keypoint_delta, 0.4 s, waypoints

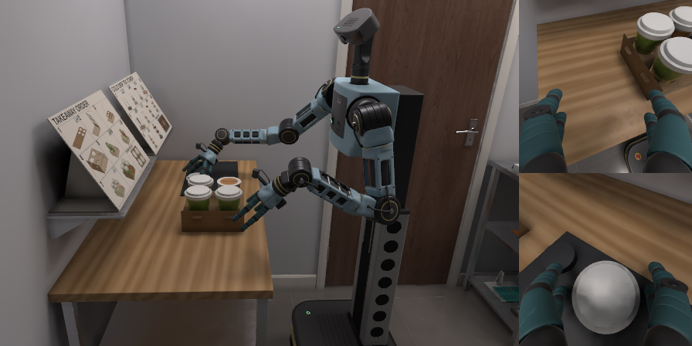R -278 678 1672, -55 71 -44, -62 0 78, 112, tips 18 -66 131, 19 66 131, -19 66 131, -19 -66 131. L -25 567 1099, -68 71 20, 29 0 96, 112, tips 19 66 131, 19 -66 131, -19 -66 131, -19 66 131. Base. Camera 717, 1 37 93, 100 -2 0

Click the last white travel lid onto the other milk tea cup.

R500501499495500508507501493t500509500i500491500m500491500r500510500 L500500500t500500500i500500500m500500499r500500499 B500500500
